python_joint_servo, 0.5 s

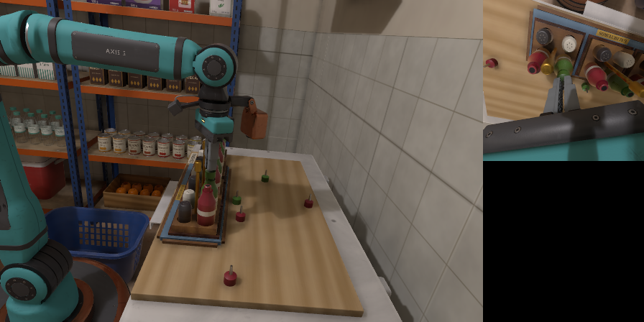R joints 0 -12 105 0 87 -30, 534 -1 175, 0 0 -100, -50 87 0, 5. Camera 603 -657 472, 0 92 -39, 99 4 9
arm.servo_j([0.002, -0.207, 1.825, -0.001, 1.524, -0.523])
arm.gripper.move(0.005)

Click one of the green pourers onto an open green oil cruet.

arm.servo_j([0.003, -0.207, 1.840, -0.001, 1.509, -0.523])
arm.gripper.move(0.000)
